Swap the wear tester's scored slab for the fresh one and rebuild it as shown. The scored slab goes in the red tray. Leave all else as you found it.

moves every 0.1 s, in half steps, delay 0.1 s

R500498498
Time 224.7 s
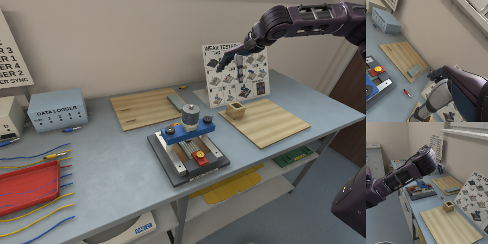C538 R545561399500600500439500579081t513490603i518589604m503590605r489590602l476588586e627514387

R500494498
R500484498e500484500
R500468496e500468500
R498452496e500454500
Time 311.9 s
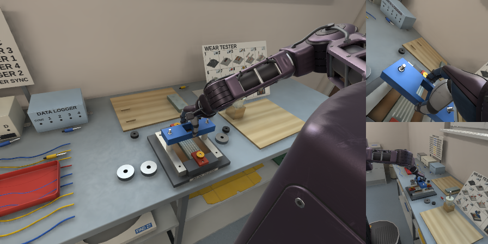C538 R513598367500600500453500588048t512509605i520569605m505570605r492534552l483533547e584523354

hold
R500494496t503541486r500500498l500501498
hold
hold
R500494498r499501498l500501499
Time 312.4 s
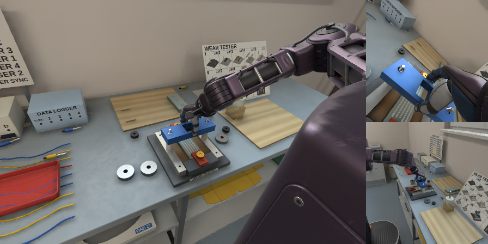C538 R513598368500600500453500588048t512509605i520569605m505569605r492533549l482534544e585523354

R500490498
R500480498
R498470496
R498458496e508470498
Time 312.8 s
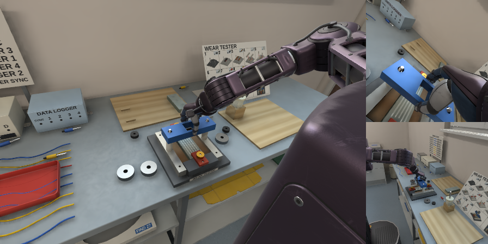C538 R513596368500600500453500588048t512509605i520569605m505569605r491534548l482535544e585522354

R498456496r500501499l500501499e504470496
R500456498e510472495
R496460496e502476496
R472462494e478478501
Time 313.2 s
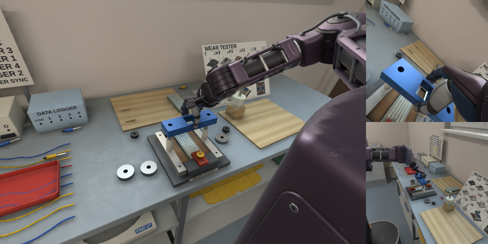C538 R513588368500600500453500588048t512509605i520569605m505569605r491535547l482536543e586518353

R441472487e442482505
R409486483e414496509
R393498482e398506505
R385506480e390512500
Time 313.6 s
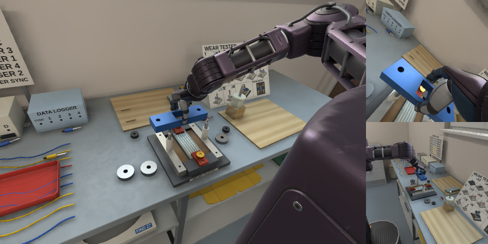C538 R501585366500600500453500588048t512509605i520569605m505569605r491535547l482536543e577515354

R387508480e385510490
R387508478e391516484
R389512478e395524478
R387516480e394526470
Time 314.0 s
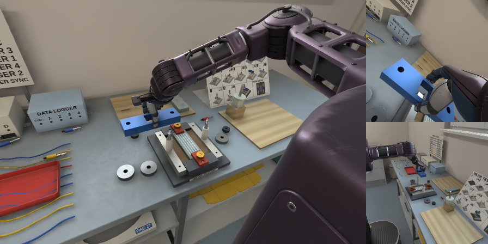C538 R479587363501600500453501588048t512509605i520569605m505569605r491535547l482536543e556517353

R391526480e398536463
R405548483e408546461
R423572484
R451590491
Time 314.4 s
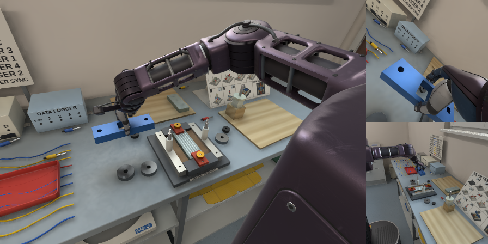C538 R459595360501600499453501588048t512509605i520569605m505569605r491535547l482536543e536524347

R474600495e474604471
R492598498e495610476
R500590500e503602476
R504560500e505568482
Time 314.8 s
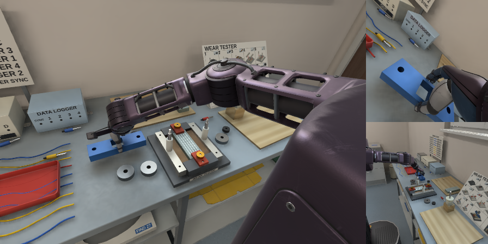C538 R454614359501600499453501588048t512509605i520569605m505569605r491535547l482536543e529542340

R504534500e505542488
R502514500e504522494
R502508500e504514496
Re502510498
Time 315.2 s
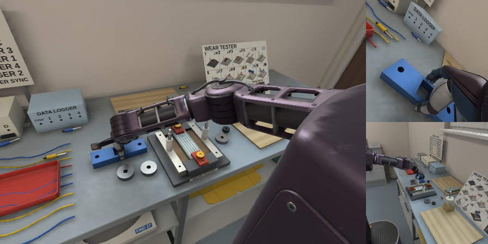C538 R454621359500600500453500588048t512509605i520569605m505569605r491535547l482536543e529552337

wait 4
R502500498t502532492i499482497m500483495r500501500
R502498498t500511499i500494500m500494499
Rt500499500i500501500m500501500r500499500
Rt500497500i500503500m500503500r500499500e502504500
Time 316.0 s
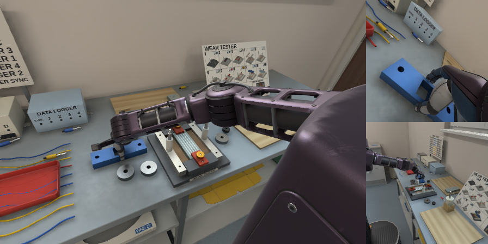C538 R454621359500600500453500588049t512508605i520569605m505569605r492536547l482536543e530553337

R500496498t500496500i500505500m500505500
R500492498t500489499i500513500m500512500r500500502l500499503e506510500
R500478498t500493500i500508500m500508500r500499505l501498504e510508503
R504462498500498500500t500497500i500502500m500502500r500499504l501497504
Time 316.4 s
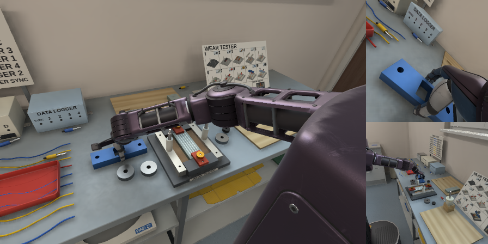C538 R454620359500600500453500588062t512502604i520576606m505576605r492535547l482535543e530554337

R520438497500488500500t501502500l500499503
R542422496500476500500i500498500r500500504l500500502
R572422494500470500500l500500502
R594432493500472500500t500501500e609454558
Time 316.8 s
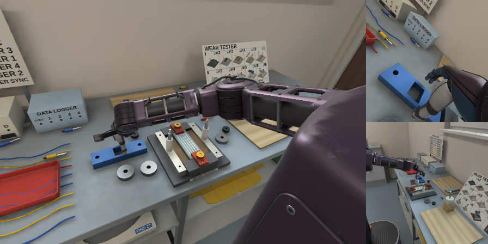C538 R458610359500600500446500584066t513500604i520578606m505578605r492534552l482533548e537551343

R610444492498472500500l500500501e623454551
R614452492498472498500r500500501l500500501
R616456490498470498500
R616456490498470498500
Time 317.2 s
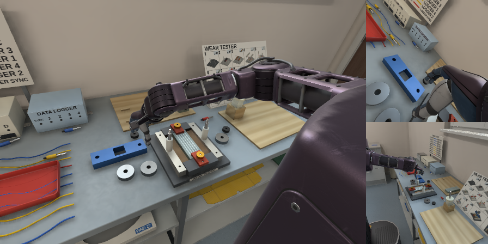C538 R477599358499600500432499573065t513500604i520578606m505578605r492534555l482533549e559542352

R616456490498472498500
R616456490500472498500
R616464490500468498500
R614480490498464500500
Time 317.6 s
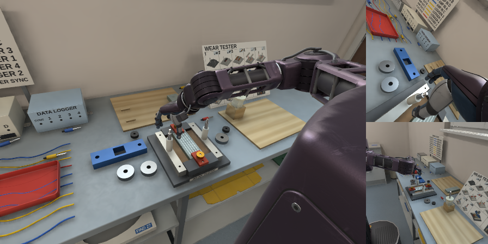C538 R499591356500600500419500559065t513500604i520578606m505578605r492534555l482533550e584536353

R598518493498462500500
R574554494498462500500
R542572496498470498500
R518562497500480498500
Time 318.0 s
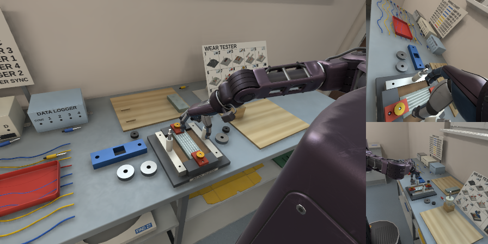C538 R518592355499600500407499538065t513500604i520578606m505578606r492534555l482533550e605534347

R504538498500490498500
R500516498
hold
hold
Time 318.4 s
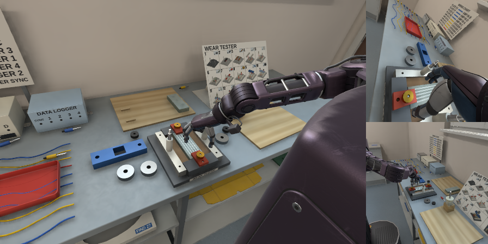C538 R520601355500600500404500529065t513500604i520578606m505578606r492534555l482533550e606537346

R498498498
hold
hold
R496498498
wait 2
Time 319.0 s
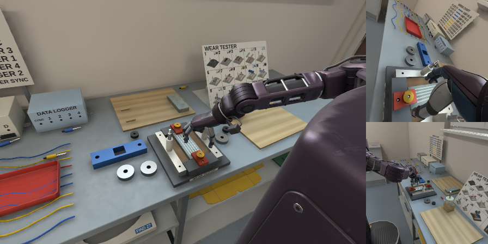C538 R520601355500600500404500529065t513500604i520578606m505578606r492534555l482533550e606537346

hold
Ri500501500
Rt513508501i500507498m500503500r500500501
Rt538529495i501518494m500512500r500500514l501499505
Rt547551481i502533484m499533494r497523541l497507526
Rt531564466i502531482m499539487r494566538l489537537
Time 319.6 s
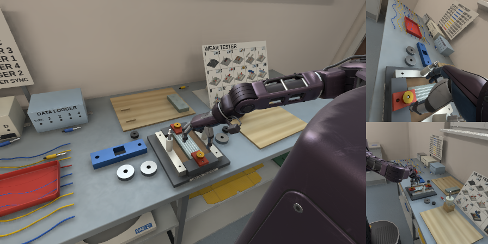C538 R520601355500600500404500529062t529509605i520586604m505583606r492533559l482532551e606537346

Rt497561462i501519487m498530485r494582512l481563519
Rt486539474i500507493m499515490r497563486l487559497
Rt486519487i500505495m499508493r500521490l496531489
Rt494503499i497495505m500498501r500504497l500512491
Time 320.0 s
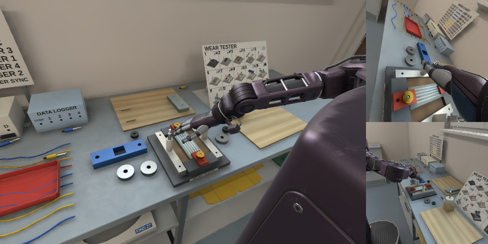C538 R520601355500600500404500529026t555581566i522616586m504623592r485612591l466589583e606537346

Rt496489508i492470520m499463516r501483509l501498501
Rt492476512i493441523m500424503r503442508l505467511
Rt482466507i495438513m502422471r505423479l513438497
Rt474462499i500454500m502453461r505442459l513443472
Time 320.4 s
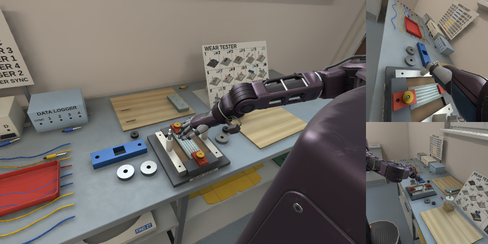C538 R520601355500600500404500529000t545575571i515587605m503584605r487592599l468589582e606537346

Rt480475496i501479497r502477462l503468465
Rt489486496i500496499m500498492r501497483l505493477
Rt495496496i500499500m500499495r500499495
R500502498t498498497m501500496r500500498l501500497
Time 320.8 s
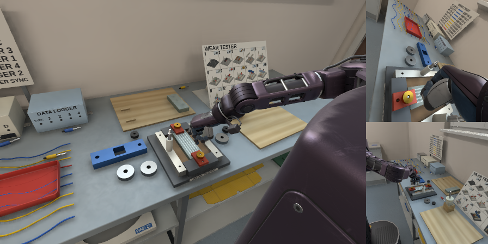C538 R520601355500600500404500529000t522539571i514543605m505537567r491534558l480532553e606537346

R500518498t499499499
R500534498t499499499m500500499
R498544498t498499499
R498540496
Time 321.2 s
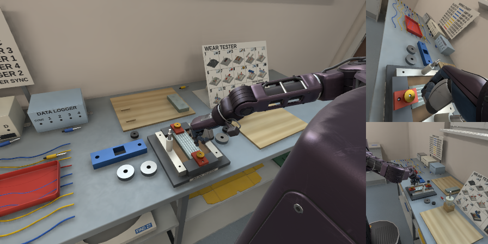C538 R520604355500600500404500529000t519538569i515541605m505537563r491534556l481532550e605538346

R499526488
R499508478
R504500470
R510498465
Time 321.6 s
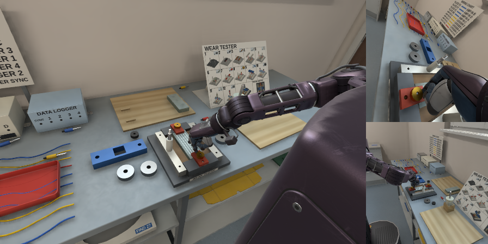C538 R520609353500600500404501529000t518537568i515541605m505537563r491534556l481532550e605542346

R518500463500498500500
R524500463i500496499
R528502470i501491498
R529504484i501488497
